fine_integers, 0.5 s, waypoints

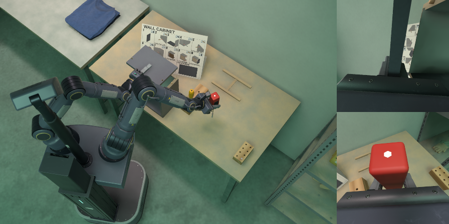R 390 -656 244, 47 -64 -60, -80 -60 1, 42. L 502 -268 342, 86 -50 -4, -3 4 -100, 16. Base. Camera -528 -621 1924, 44 11 -89, 17 -98 -4
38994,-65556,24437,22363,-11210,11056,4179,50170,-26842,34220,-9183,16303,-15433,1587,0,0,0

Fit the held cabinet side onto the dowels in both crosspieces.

39016,-65511,24502,22366,-11210,11053,3214,47937,-27643,29428,-9163,15842,-15758,0,1,4,3
